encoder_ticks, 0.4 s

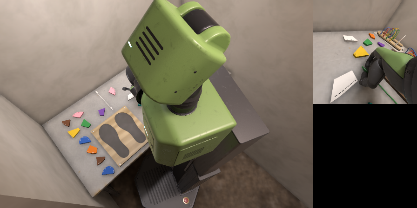R joints -40 34 74 -60 150, 18 -528 -2, 9 -11 -99, -66 -75 3, 10, tips 17 29 106, 18 65 108, 6 43 75, -10 40 66. Torso joints 916. Base. Camera 181 179 1105, -18 -46 -87, -93 35 1
1595,2433,2891,1365,3756,10,17,29,106,18,65,108,6,43,75,-10,40,66,916,0,0,2048

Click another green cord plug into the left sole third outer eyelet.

1603,2429,2879,1370,3754,10,17,30,106,18,65,108,6,44,75,-10,40,66,916,0,0,2048
